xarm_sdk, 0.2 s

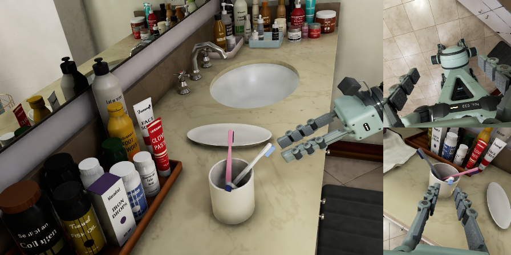R 410 -574 155, 78 -40 -48, -43 -90 5, 32. L 395 21 249, 0 0 -100, 0 -100 0, 116. Camera 757 -136 559, -27 -81 -53, -91 39 -13
right.set_servo_cartesian([410.4, -574.2, 154.5, 174.1, -61.2, -20.1])
right.set_gripper_position(234)
left.set_servo_cartesian([394.9, 21.0, 249.2, 179.8, -0.1, 0.0])
left.set_gripper_position(850)

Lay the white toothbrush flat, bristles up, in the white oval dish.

right.set_servo_cartesian([412.4, -580.6, 144.5, 180.3, -70.9, -27.3])
left.set_servo_cartesian([394.3, 25.9, 249.2, 180.0, 0.0, 0.0])
